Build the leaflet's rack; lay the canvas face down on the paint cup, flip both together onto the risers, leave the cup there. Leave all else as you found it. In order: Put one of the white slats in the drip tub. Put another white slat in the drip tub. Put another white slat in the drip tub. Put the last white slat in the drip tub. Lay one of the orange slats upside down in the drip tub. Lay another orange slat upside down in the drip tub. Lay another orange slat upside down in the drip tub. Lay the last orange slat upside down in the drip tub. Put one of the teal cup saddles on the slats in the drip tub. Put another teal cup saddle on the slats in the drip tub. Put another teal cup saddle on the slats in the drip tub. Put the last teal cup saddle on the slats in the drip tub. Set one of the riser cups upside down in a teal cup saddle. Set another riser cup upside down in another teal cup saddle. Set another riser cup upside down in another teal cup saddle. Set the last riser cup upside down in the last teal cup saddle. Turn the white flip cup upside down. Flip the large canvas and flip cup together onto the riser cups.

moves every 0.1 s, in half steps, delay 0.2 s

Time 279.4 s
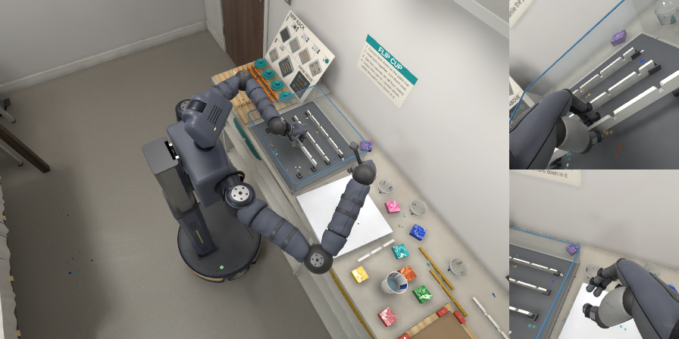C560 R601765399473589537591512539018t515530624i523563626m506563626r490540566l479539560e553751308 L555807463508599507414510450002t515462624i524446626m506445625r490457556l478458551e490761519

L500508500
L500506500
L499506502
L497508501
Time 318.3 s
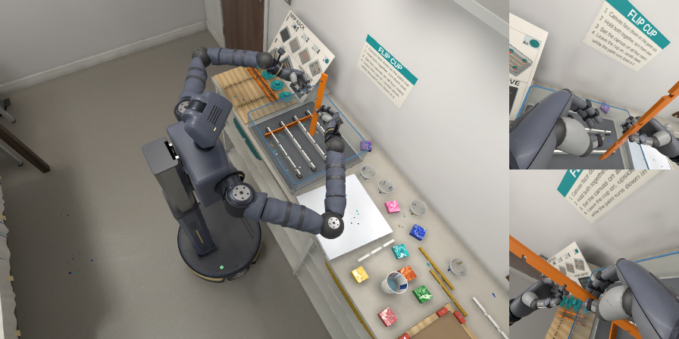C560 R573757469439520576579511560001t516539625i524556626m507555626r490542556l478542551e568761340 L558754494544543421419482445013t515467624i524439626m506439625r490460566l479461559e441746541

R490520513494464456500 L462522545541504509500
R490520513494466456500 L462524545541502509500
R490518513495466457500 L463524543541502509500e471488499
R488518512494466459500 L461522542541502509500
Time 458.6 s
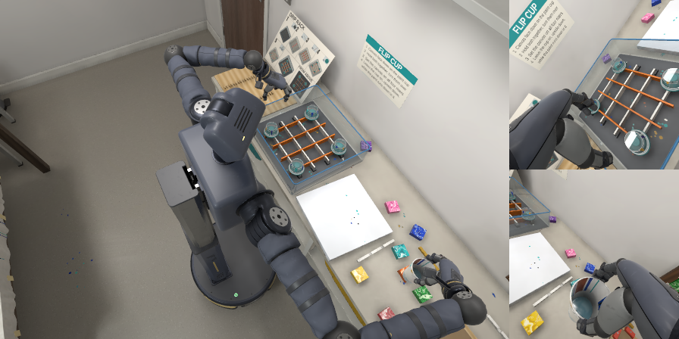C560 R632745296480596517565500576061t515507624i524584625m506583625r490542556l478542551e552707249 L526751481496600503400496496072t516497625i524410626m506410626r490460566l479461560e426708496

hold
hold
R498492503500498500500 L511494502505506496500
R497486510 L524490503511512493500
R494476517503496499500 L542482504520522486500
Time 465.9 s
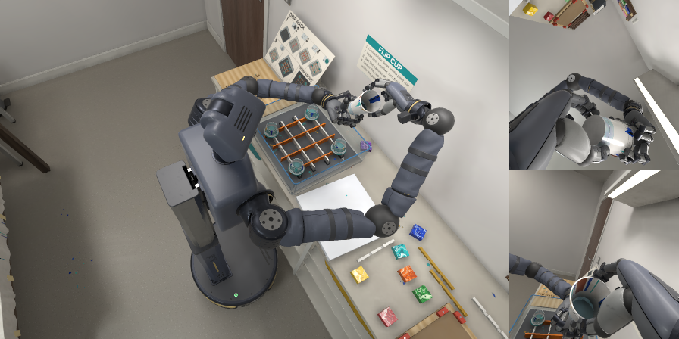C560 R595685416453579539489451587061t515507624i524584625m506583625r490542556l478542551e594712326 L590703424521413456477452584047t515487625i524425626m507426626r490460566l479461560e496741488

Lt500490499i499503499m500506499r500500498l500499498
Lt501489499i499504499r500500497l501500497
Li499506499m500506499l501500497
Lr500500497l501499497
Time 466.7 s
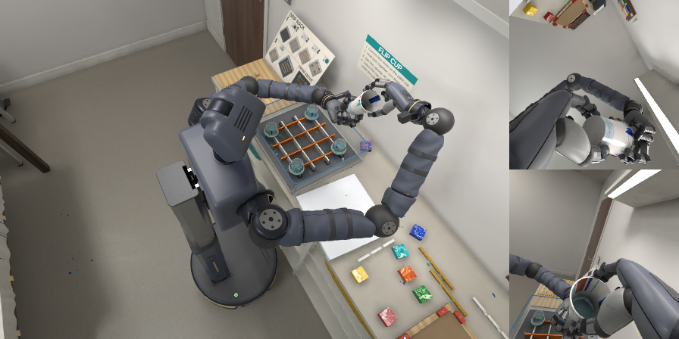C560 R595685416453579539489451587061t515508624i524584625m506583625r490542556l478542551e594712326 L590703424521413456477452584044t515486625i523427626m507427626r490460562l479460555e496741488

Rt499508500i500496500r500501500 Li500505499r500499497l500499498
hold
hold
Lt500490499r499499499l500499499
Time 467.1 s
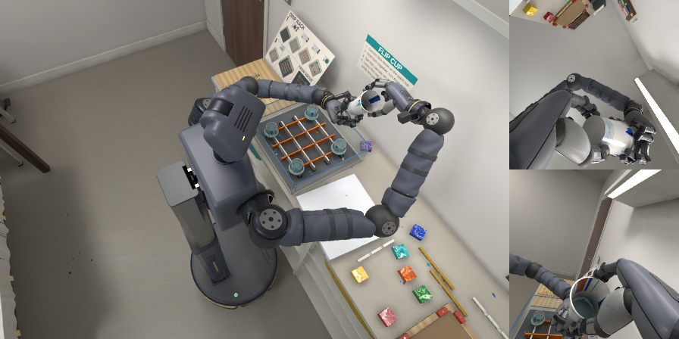C560 R595685416453579539489451587061t515508625i524584625m506583625r490542556l478542551e594712325 L590703424521413456477452584044t515487625i524427626m507427626r491460559l479460553e496741488

hold
hold
Lr500499499l500499499
hold
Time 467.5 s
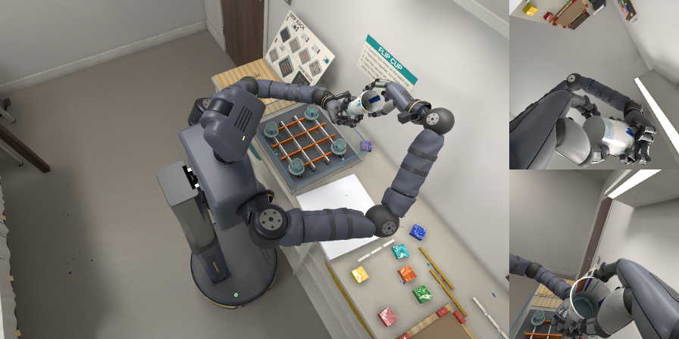C560 R595685416453579539489451587061t515508625i524584625m506583625r490543556l478542551e594712325 L590703424521413456477452584044t515487624i524428626m507427626r490458557l478459552e496741488

hold
hold
hold
Rt501505500i500498500m500497499
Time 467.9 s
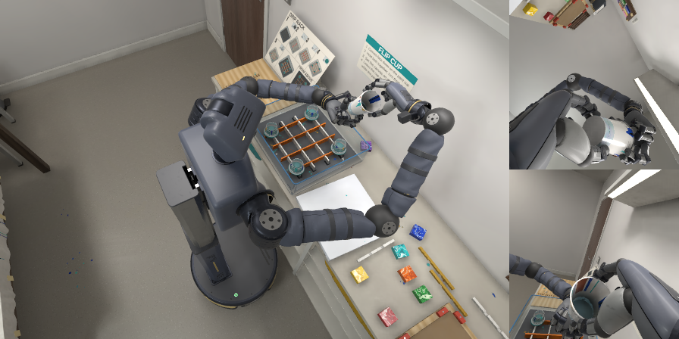C560 R595685416453579539489451587061t515507625i524584625m506583625r490543556l478542551e594712325 L590703424521413456477452584044t515487624i524428626m507427626r490458556l478458551e496741488

R500498500t500501500i500499500m500499500
Rt500499500i500501500m500501500
R499496497t500498500i500503500m500503500
R499496497t500497500i500504500m500504500
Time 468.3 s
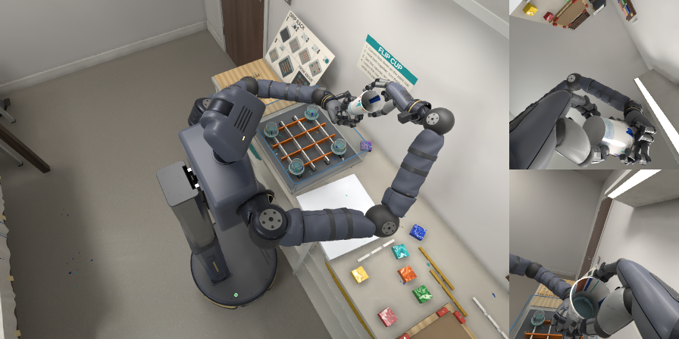C560 R595685416453579539489451587062t515507624i524584625m506583625r490543556l478542551e594712326 L590703424521413456477452584044t515487624i524428626m507427626r490458556l478458551e496741488

R501496498t500495500i500506500m500507500r500500501l500500501
R502494497t500490500i500511500m500512500r500498503l501498503
R503490495t500493500r500497504l501497504
R508480491r500497504l500499503
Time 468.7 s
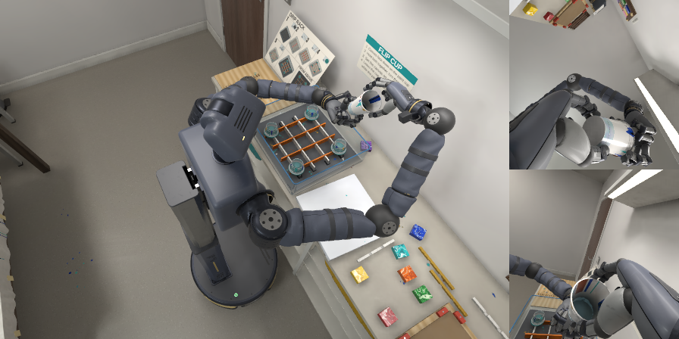C560 R595685415453579539489451587070t515503624i524588625m506588625r490543556l478542551e594712326 L590703424521413456477452584044t515487624i524427626m507427626r490458556l478458551e496741488

R513476487r500499506l500500502
R524492491499504497500l500500502
R539518500499512497500 L499498502t502490499m499506498
R558554512500518496500r500500502l500500502e500518484 L500498504498500499500
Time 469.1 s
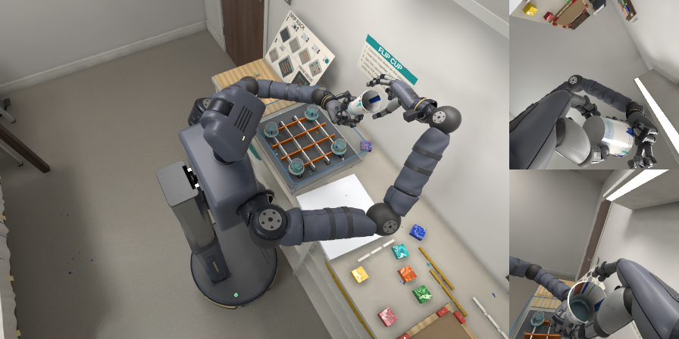C560 R597681413453579539489451587086t515496624i524597625m506598625r490540562l478540555e594709326 L590703424521413456477452584044t515487624i524427626m507427626r490458556l478458551e496741488

R571586517499522495500 L499496506495500497500
R570600512498522492500l500500502 L497492510491500495500
R562602505498520487500l501499502 L493488515485500493500
R557602495498518485500 L489486519482500491500
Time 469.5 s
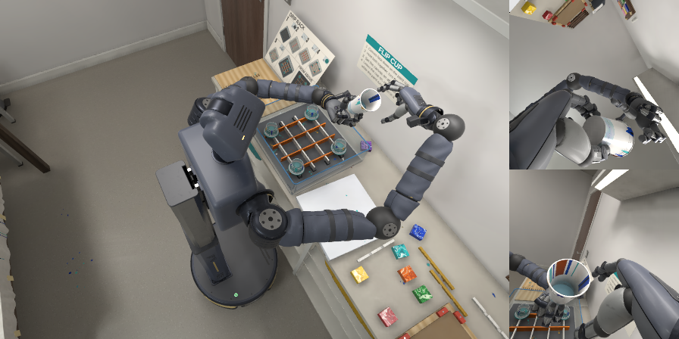C560 R609692415460581544498452588086t515496624i524597625m506598625r490540566l478540557e594713323 L590703425520412457476453585044t516487625i524428625m506428625r490458556l478458551e496742487

R552604487497516482500 L488486521482500491500t499490499
R546606478495512478500e492540463 L489484522482500491500
R538608472493508477500 L489484522480500490500
R530608462493504473500 L489486522480500490500e500520488
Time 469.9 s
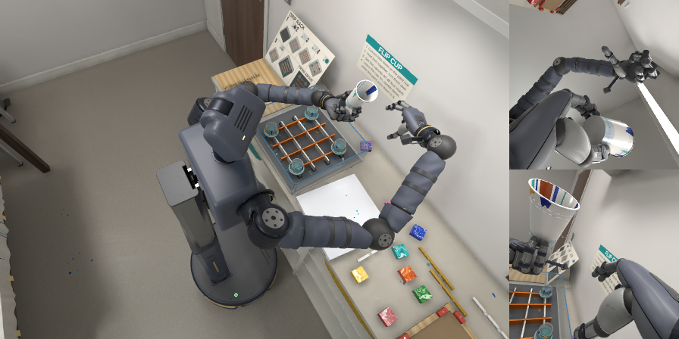C560 R623715415476585546505453588086t515496624i524597625m506598625r490540566l479539559e592724318 L588700429515406468474466590044t516487624i524428625m506428625r490458556l478458551e495746485

R517606456491496469500 L489484522480500490500e501518487
R503604453490490466500 L489484522480500490500e502518485
R494604452490488466500 L489484522480500490500
R492606455488488465500 L490486517482500491500
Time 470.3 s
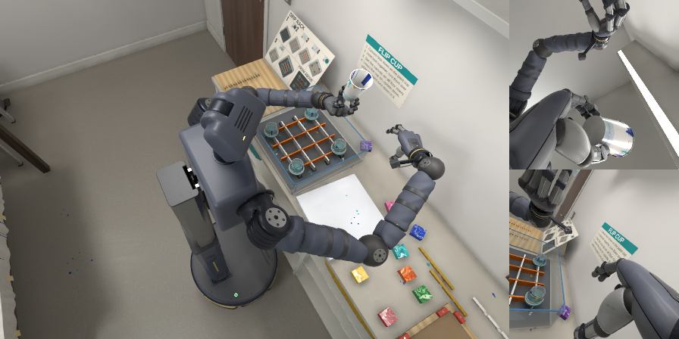C560 R630739407495591542498458591086t515496624i524597625m506598625r490540566l479539559e589733308 L585696434508402483472481594044t515487624i524428625m506428625r490458556l478458551e495751482

R495608462487488467500 L491486515484500492500
R499614467486490468500 L494490513487500494500
R504618470486492468500 L497496510493500496500
R508618472487496471500e476530478
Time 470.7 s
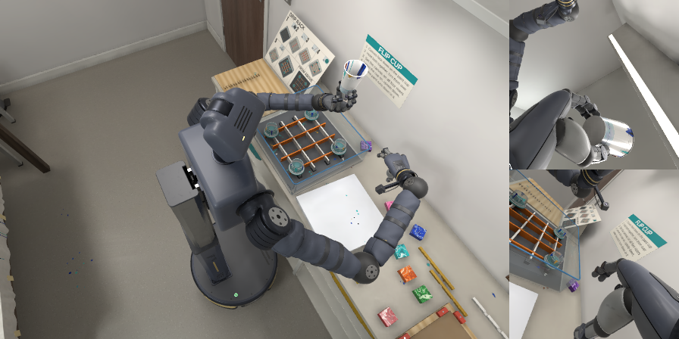C560 R630763397516592534480469593086t515496624i524597625m506598625r490540566l479539559e583742298 L583693439502400497471496596044t515487624i524428625m506428625r490458556l478458551e496755479

R509616473486498473500e480524483 L499498502
R508606472487498476500
R507588474489500479500
R504560481492500486500
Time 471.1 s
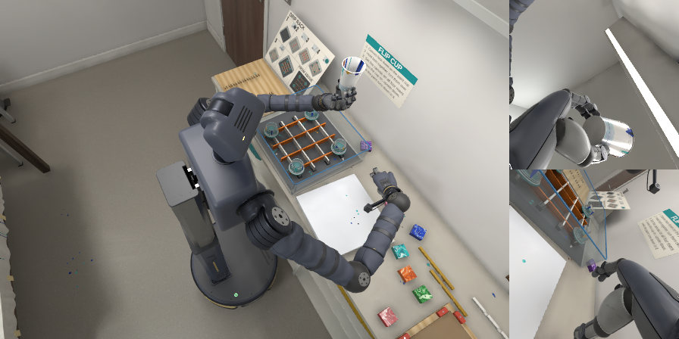C560 R632789390536590526470484594086t515496624i524597625m506598625r490540566l479539559e578749293 L582693441500400500471500596044t515487624i524428625m506428625r490458556l478458551e496756478

R501536491493500491500
R500516496
hold
hold
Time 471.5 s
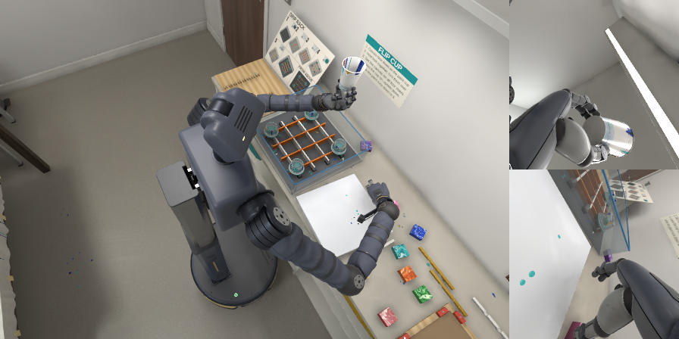C560 R634804386546587520469494595086t515496624i524597625m506598625r490540566l479539559e575753292 L582693441500400500471500596044t515487624i524428625m506428625r490458556l478458551e496756478

hold
R502502501
R506508501
R510516503500498500500 L501502498498500499500
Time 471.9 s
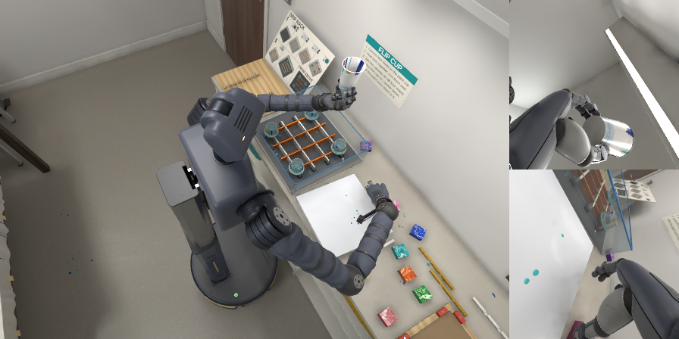C560 R634804385546587520469495595086t515496624i524597625m506598625r490540566l479539559e575753292 L582693441500400500471500596044t515487624i524428625m506428625r490458556l478458551e496756478

R511520504
R514524504
R514524504 L498500499
R511522504
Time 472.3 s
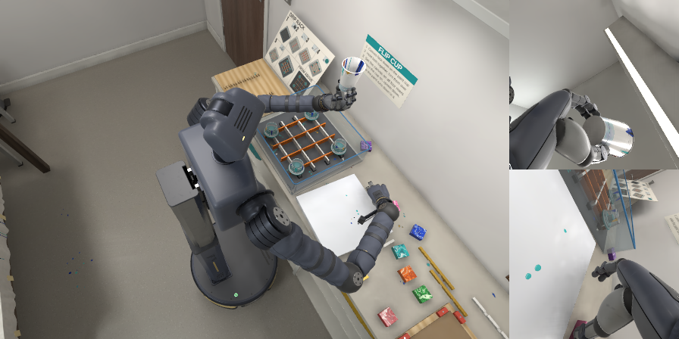C560 R636808386546587520468495595086t515496624i524597625m506598625r490540566l479539559e575754294 L582693440499400500471501596044t515487624i524428625m506428625r490458556l478458551e497756478

R510518503
R507512504
R503508502
R498504499
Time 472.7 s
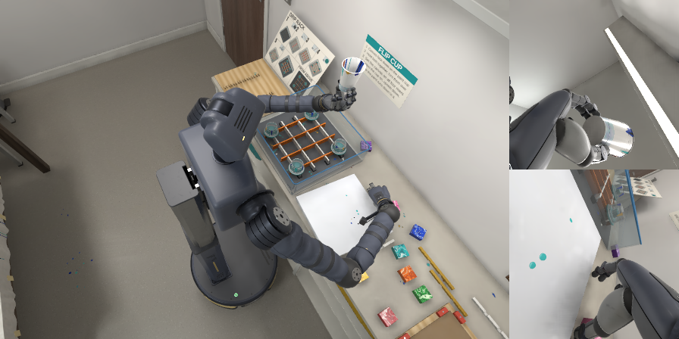C560 R639813387546587520468495595086t515496624i524597625m506598625r490540566l479539559e575756299 L582693440499400500471501596044t515487624i524428625m506428625r490458556l478458551e496756478

R492502498502498501500
R487500494
R481498493
R476498490500498500500
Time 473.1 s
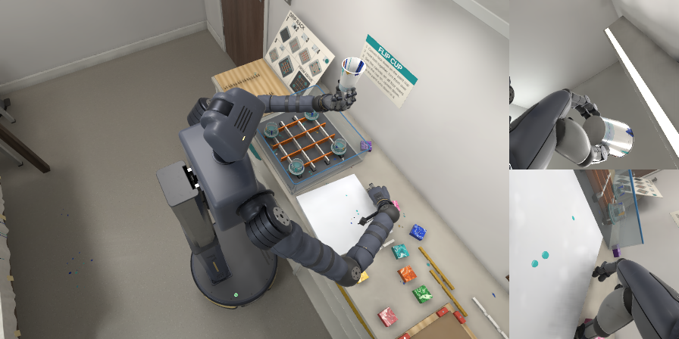C560 R639814387545587521468494594086t515496624i524597625m506598625r490540566l479539559e575757299 L582693440499400500471501596044t515487624i524428625m506428625r490458556l478458551e496756478

R469500489
R466502487500498500500
R464502486500496500500
R462500486t501500500
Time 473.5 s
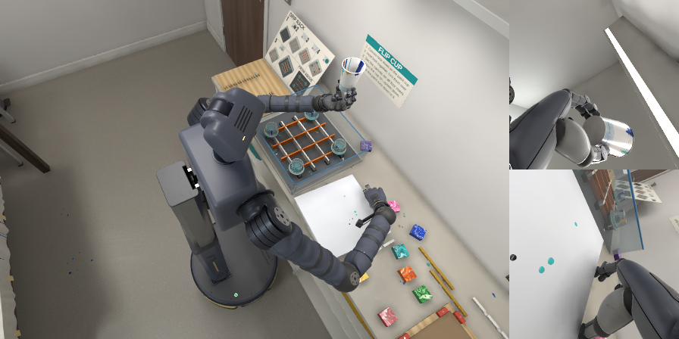C560 R634813385545587522467494594086t515496624i524597625m506598625r490540566l479539559e573757294 L582693440499400500471501596044t515487624i524428625m506428625r490458556l478458551e496756478

R462500486500498500500
R462502486500496500500
R462500486e490490470
R463500485498496499500e491488469
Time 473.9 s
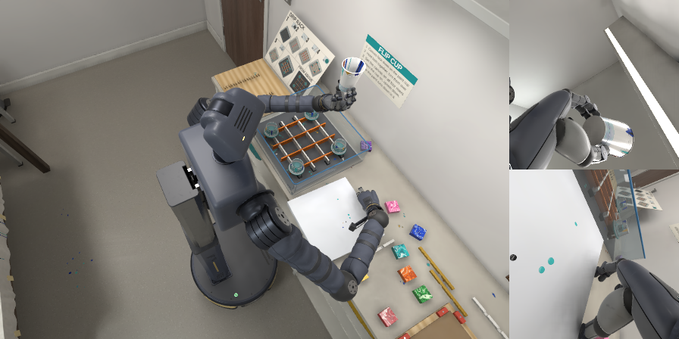C560 R625813382545587523465494593086t515496624i523598625m506598625r490540566l479539559e570756287 L582693440499400500471501596044t515487624i524428625m506428625r490458556l478458551e496756478

R463502485e489490472
R463502487500498500500
R466500487500496500500i501499500
R473500491
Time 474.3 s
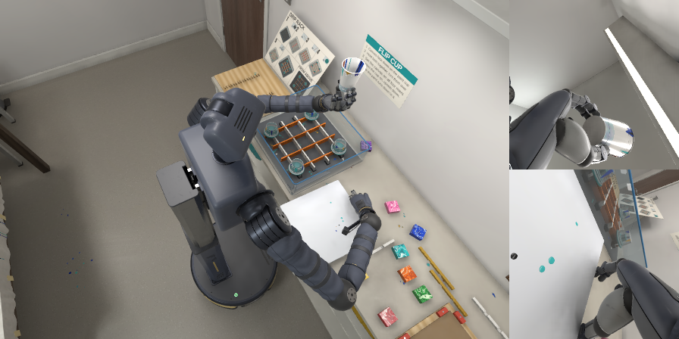C560 R617814379545586523462494592086t515496624i523598625m506598625r490540566l479539559e567754281 L582693440499400500471501596044t515487624i524428625m506428625r490458556l478458551e496756478

R485500493
R492502498
hold
hold
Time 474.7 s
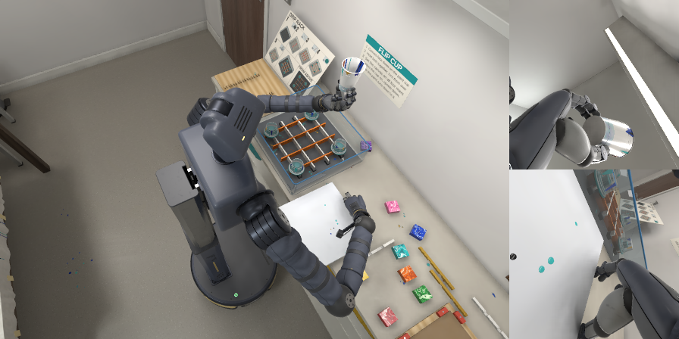C560 R611813377544586524461494592086t515496624i524597625m506598625r490540566l479539559e565753277 L582693440499400500471501596044t515487624i524428625m506428625r490458556l478458551e496756478

R502498501
R504494500
R506488501
R507476504
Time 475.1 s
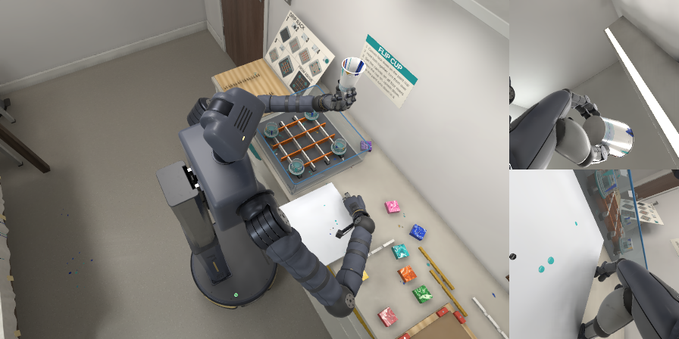C560 R611813377544586524461494592086t515496624i524597625m506598625r490540566l479539559e565753277 L582693440499400500471501596044t515487624i524428625m506428625r490458556l478458551e496756478

R507448504i499500500
R505422499498498496500
R505422484488494481500
R508436467478492466500
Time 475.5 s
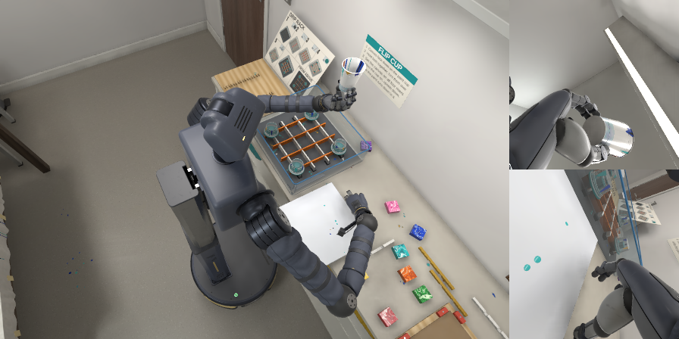C560 R612807377544586524461494592086t515496624i524597625m506598625r490540566l479539559e567751277 L582693440499400500471501596044t515487624i524428625m506428625r490458556l478458551e496756478

R517450440470496454500
R530456415465500446500
R540462398463500441500
R544466389464500439500
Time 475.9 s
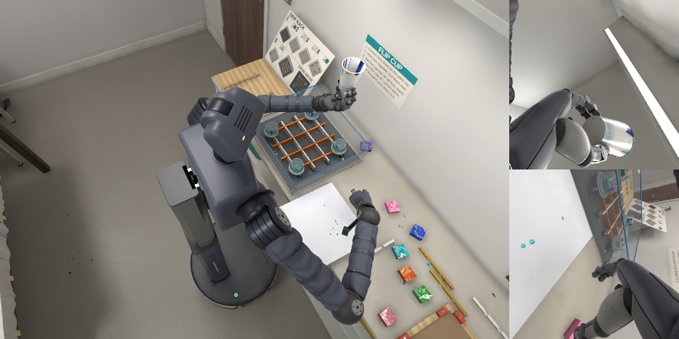C560 R616792369563577514459518589086t515496624i523597625m506598625r490540566l479539559e567742270 L582693440499400500471501596044t515487624i524428625m506428625r490458556l478458551e496756478

R540468387463498441500
R536466386462496442500
R527464390461492444500
R517464398461486449500 L500500500
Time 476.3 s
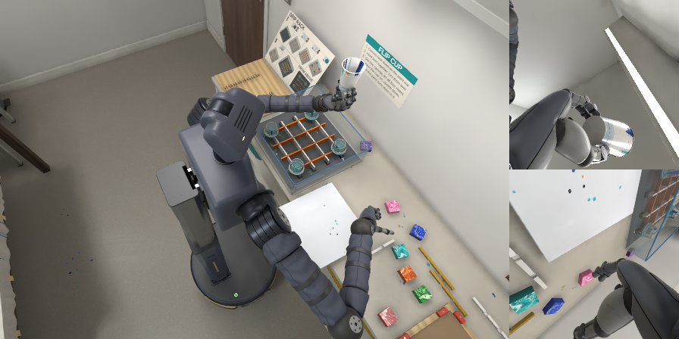C560 R626783345591542497476557578086t515496624i523597625m506598625r490540566l479539559e560730258 L582693440499400500471501596044t515487624i524428625m506428625r490458556l478458551e496756478

R505464410461482453500
R496466418460478457500
R485472428459476464500
R475476436459472468500
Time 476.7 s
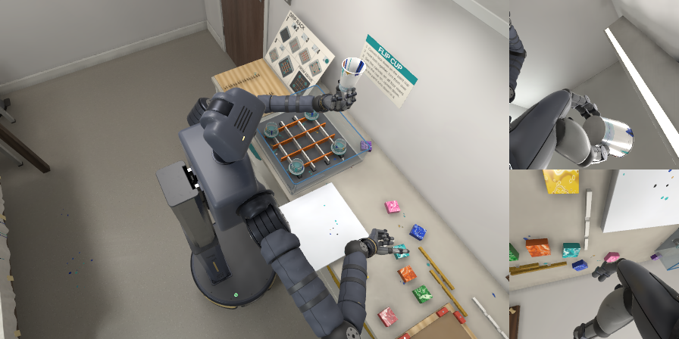C560 R630774322600503500497583556086t515496624i523597625m506598625r490540566l479539559e553712249 L582693440499400500471501596044t515487624i524428625m506428625r490458556l478458551e497756478

R465480442461468472500
R455484447462466477500
R439490454463464485500
R426498460466462491500
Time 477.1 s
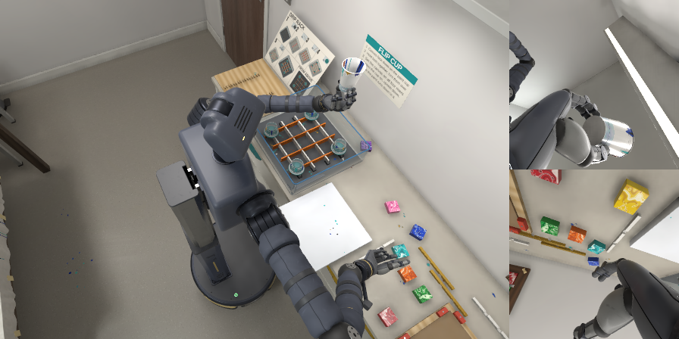C560 R625767308595482524510595530086t515496624i523597625m506598625r490540566l479539559e547693248 L582693440499400500471501596044t515487624i524428625m506428625r490458556l478458551e496756478

R423502470476466497500
R427504482485474502500
R445504490492482505500
R465502496498490503500
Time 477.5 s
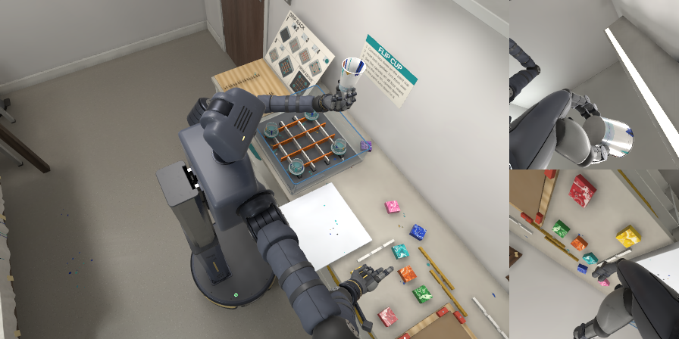C560 R609767300584485553512599509086t515496624i523597625m506598625r490540566l479539559e542678250 L582693440499400500471501596044t515487624i524428625m506428625r490458556l478458551e496756477

R485502498
R497500501500498500500
hold
hold
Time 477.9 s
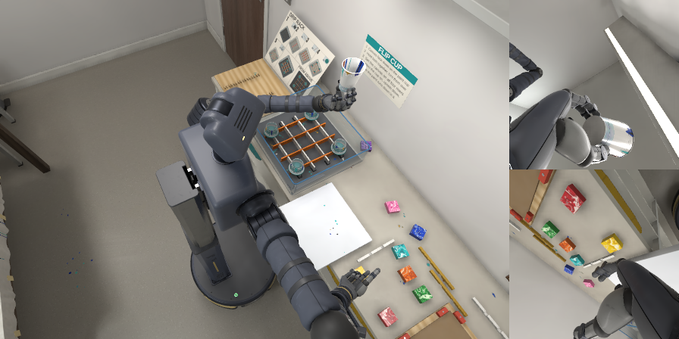C560 R600768299579489560508599507086t515496624i523597625m506598625r490540566l479539559e541674251 L582693440499400500471501596044t515487624i524428625m506428625r490458556l478458551e496756477

R500500500
B500500496
B499500489
B499500480
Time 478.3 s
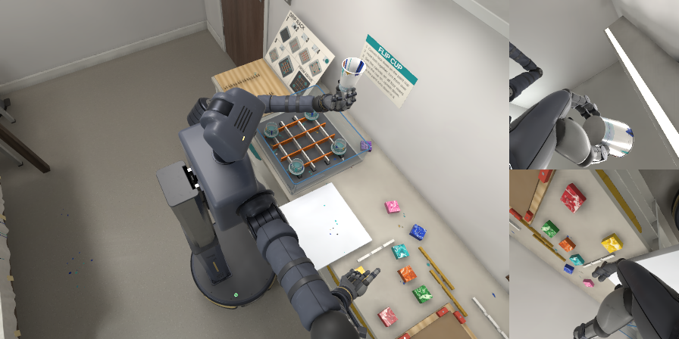C560 R600768299579489561508599507086t515496624i523597625m506598625r490540566l479539559e541674251 L582693440499400500471501596044t515487624i524428625m506428625r490458556l478458551e496756477

L499498497 B499500472
R498500496 B498500464
B498500457
L499498497 B498500451
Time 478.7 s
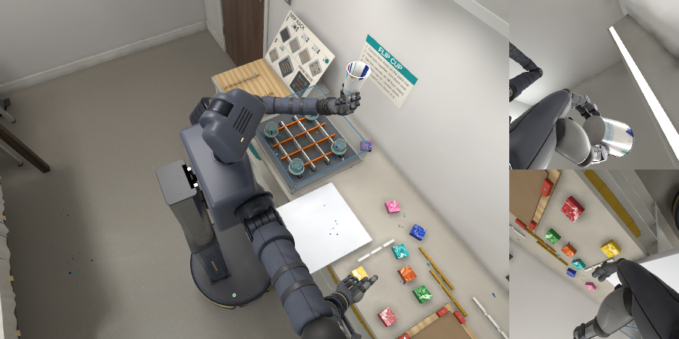C560 R596768292582489556509599506086t515496624i523597625m506598625r490540566l479539559e534674248 L586693434499400500477501597044t515487624i524428625m506428625r490458556l478458551e502756476

B497500445
B497500439
B497500434
R498500499 B497500430
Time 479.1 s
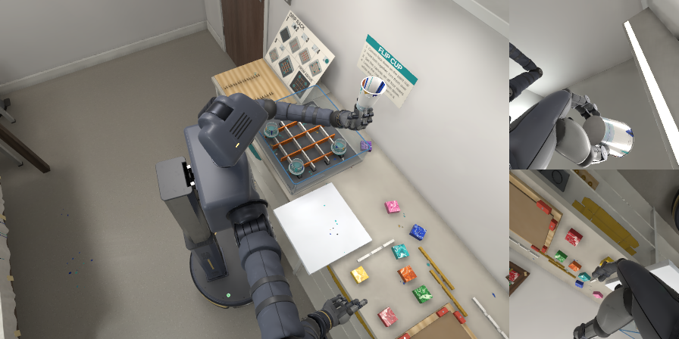C560 R583768274589489544509599505086t515496624i523597625m506598625r490540566l479539559e515674239 L595693415500400501491501600044t515487624i524428625m506428625r490458556l478458551e518756469

B496500426
L498500499 B496500423
B496500421
B496500419
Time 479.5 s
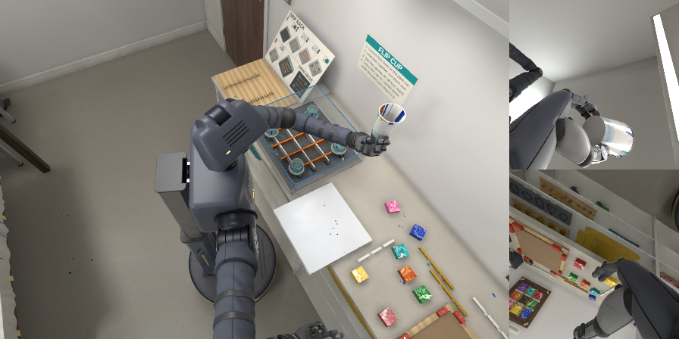C560 R560768251597489523510599503086t515496624i523597625m506598625r490540566l479539559e486674232 L602693387500400501513501599044t515487624i524428625m506428625r490458556l478458551e538756456

B496500418
B496500418
B496500420
B496500421
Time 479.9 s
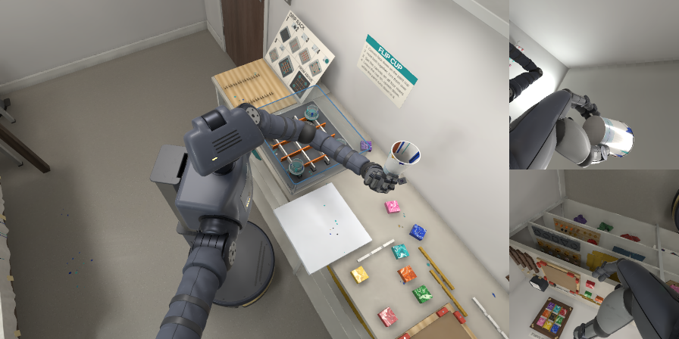C560 R528768232599489499511599500086t515496624i523597625m506598625r490540566l479539559e452674231 L602693353500400501537501593044t515487624i524428625m506428625r490458556l478458551e557756436

B496500424
B497500427
B497500431
B497500436
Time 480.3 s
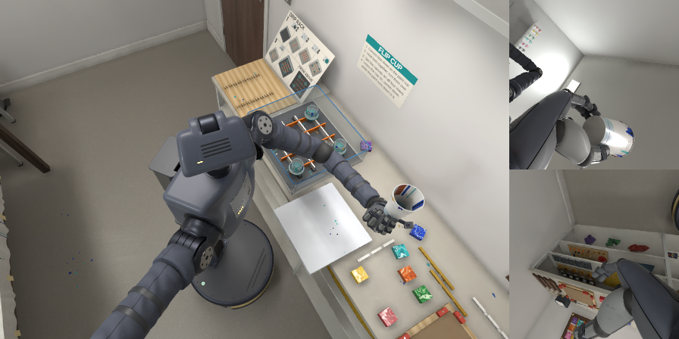C560 R493768221596489475511599498086t515496624i523597625m506598625r490540566l479539559e419674239 L594693321500400501558501581044t515487624i524428625m506428625r490458556l478458551e571756412

B497500442
B497500448
B497500454
B498500461
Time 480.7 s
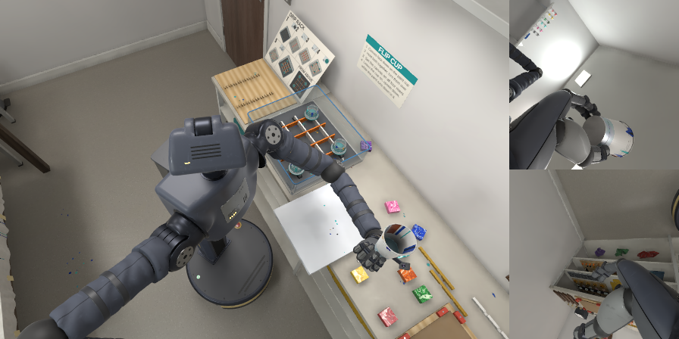C560 R463768218589489456510599496086t515496624i523597625m506598625r490540566l479539559e394674251 L582693297500400501573501568044t515487624i524428625m506428625r490458556l478458551e577756390

L503500502 B498500469
R503500499 B499500477
B499500484
R504498500 L502498504 B500500492
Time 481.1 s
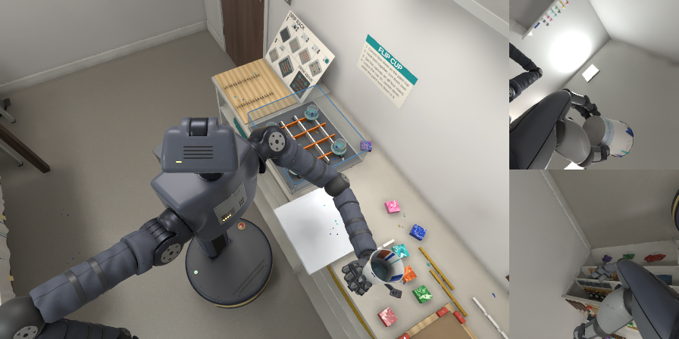C560 R444768220583489446509599494086t515496624i523597625m506598625r490540566l479539559e380674261 L572693283500400501581501558044t515487624i524428625m506428625r490458556l478458551e579756377

B497500499
L502500501 B490500504
B481500508
B471500510
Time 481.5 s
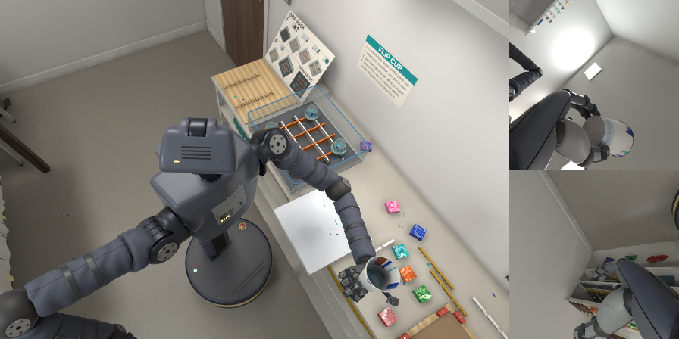C560 R440768221582489443509599494086t515496624i523597625m506598625r490540566l479539559e377674264 L569693280500400501583501556044t515487624i524428625m506428625r490458556l478458551e579756374

B462500512
B454499515
B448499518
B442499519
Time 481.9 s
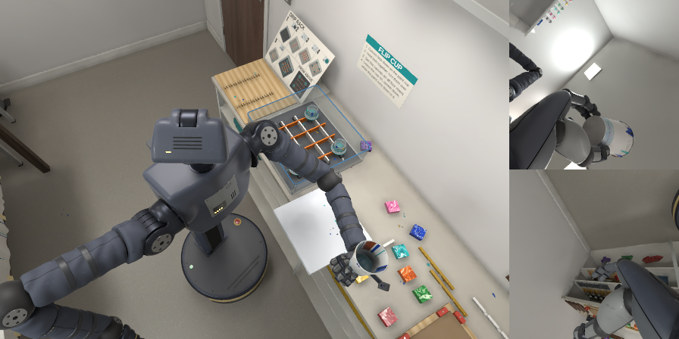C560 R437768229583489446509599494086t515496624i523597625m506598625r490540566l479539559e371674270 L564693292500400501581501558044t515487624i524428625m506428625r490458556l478458551e570756386

B438499520
B435499522
B433499523
L499498502 B433499523
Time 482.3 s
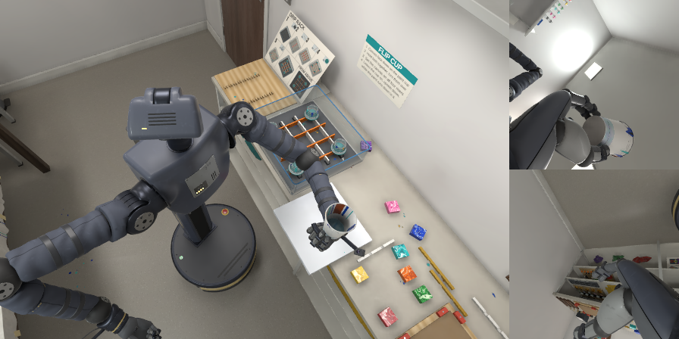C560 R427768245586489451509599495086t515496624i523597625m506598625r490540566l479539559e359674282 L550693316500400501577501563044t515487624i524428625m506428625r490458556l478458551e551756410

B434499523
B437499522
B441499521
B446499519
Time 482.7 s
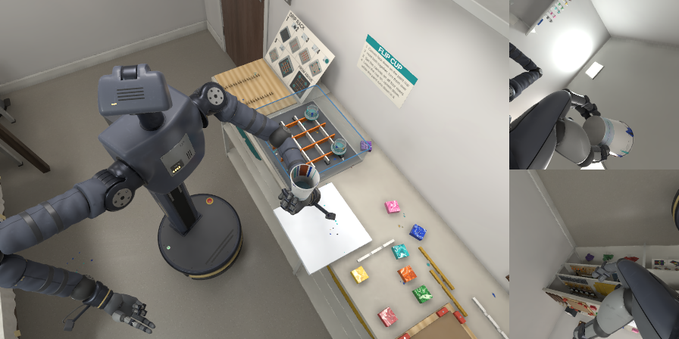C560 R413767264590489457510599496086t515496624i523597625m506598625r490540566l479539559e343674295 L531693343500400501573501568044t515487624i524428625m506428625r490458556l478458551e526756436

B452499517
L502502497 B460499514
L502502497 B468499510
B477500506
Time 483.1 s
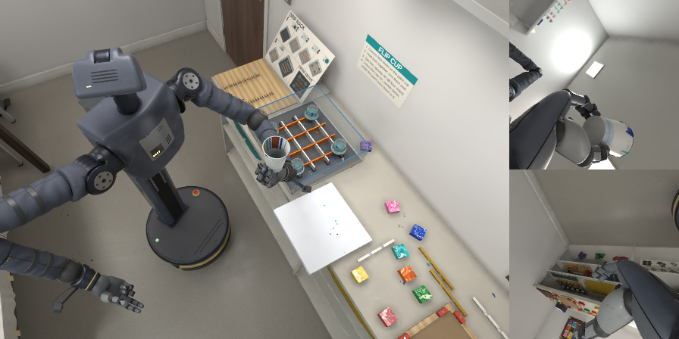C560 R401767278592489462510599496086t515496624i523597625m506598625r490540566l479539559e330674305 L514693364500400501569501573044t515487624i524428625m506428625r490458556l478458551e504756457

B486500503
B496500503
B504500509
B511500519
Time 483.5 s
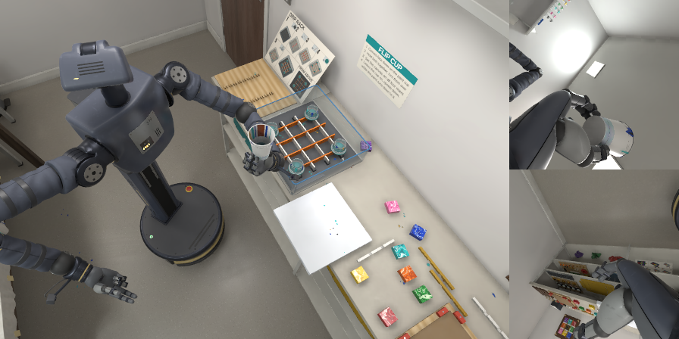C560 R395767284593489464510599496086t515496624i523597625m506598625r490540566l479539559e324674310 L506693373500400501567501574044t515487624i524428625m506428625r490458556l478458551e494756465

L507502500 B516500532
R506500501 B521501543
L505500503 B526501552
B531501559
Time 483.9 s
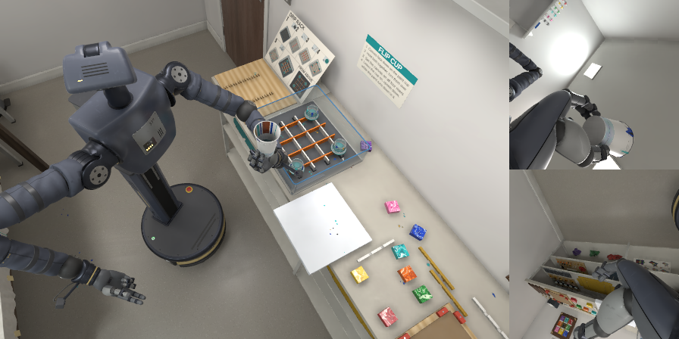C560 R406768283594489469511599497086t515496624i523597625m506598625r490540566l479539559e333674305 L512693377500400501563501578044t515487624i524428625m506428625r490458556l478458551e495756469

R504500500 B534502565
L503502502 B537502572
B539503575
B540503577
